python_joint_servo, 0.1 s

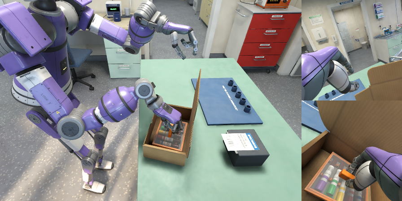R joints 44 14 -24 100 -2 -84 33, 557 -154 49, 5 -6 -100, 98 -19 6, 13, tips 15 33 125, 25 60 126, 6 61 125, -10 43 56. L joints 75 12 -38 109 12 -86 55, 594 -10 324, 43 -31 -85, -90 -8 -42, 14, tips 15 -26 124, 15 -67 126, 6 -43 75, -10 -40 66. Torso joints 482. Base. Camera 550 -648 626, -12 75 -65, 99 16 0
right.servo_j([0.769, 0.237, -0.411, 1.742, -0.040, -1.473, 0.582])
right.gripper.move(0.013)
right.move_thumb(0.015, 0.033, 0.125)
right.move_index(0.025, 0.060, 0.126)
right.move_middle(0.006, 0.061, 0.125)
right.move_ring(-0.010, 0.043, 0.056)
left.servo_j([1.302, 0.214, -0.670, 1.898, 0.217, -1.509, 0.965])
left.gripper.move(0.014)
left.move_thumb(0.015, -0.026, 0.124)
left.move_index(0.015, -0.067, 0.126)
left.move_middle(0.006, -0.043, 0.075)
left.move_ring(-0.010, -0.040, 0.066)
torso.move(0.482)
base.move(0.000, 0.000, 0.000)

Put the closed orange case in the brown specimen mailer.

right.servo_j([0.776, 0.252, -0.426, 1.745, -0.028, -1.476, 0.597])
right.gripper.move(0.018)
right.move_thumb(0.015, 0.029, 0.125)
right.move_index(0.025, 0.064, 0.126)
right.move_middle(0.007, 0.065, 0.125)
right.move_ring(-0.010, 0.043, 0.057)
left.servo_j([1.398, 0.186, -0.784, 1.759, 0.260, -1.410, 1.086])
left.move_index(0.015, -0.067, 0.125)
